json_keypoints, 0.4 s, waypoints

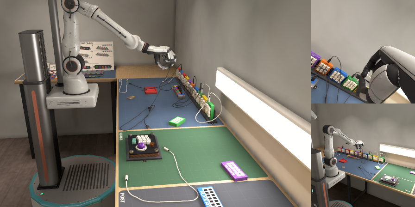R 667 -27 254, 47 -9 -88, 88 -4 47, 0, tips 26 52 155, 26 78 156, 10 64 89, -15 62 79, -31 60 72. Base. Camera 352 -1754 659, 12 93 -35, 99 -12 1
{"arm": {"points": [611.0, -16.3, 359.6, 658.0, -26.2, 249.3, 675.7, -27.0, 258.7], "thumb": [25.8, 52.5, 154.5], "index": [26.1, 78.3, 156.4], "middle": [9.6, 64.2, 88.6], "ring": [-14.5, 61.9, 78.9], "little": [-31.4, 59.6, 72.0]}, "base": [0.0, 0.0, 0.000]}

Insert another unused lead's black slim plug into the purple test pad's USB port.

{"arm": {"points": [612.2, 40.1, 344.7, 665.3, 11.6, 240.4, 682.4, 14.7, 250.2], "thumb": [25.8, 60.5, 149.5], "index": [26.4, 74.1, 154.9], "middle": [9.6, 64.2, 87.9], "ring": [-14.9, 61.6, 78.4], "little": [-31.2, 59.9, 72.1]}, "base": [0.0, -0.1, 0.000]}
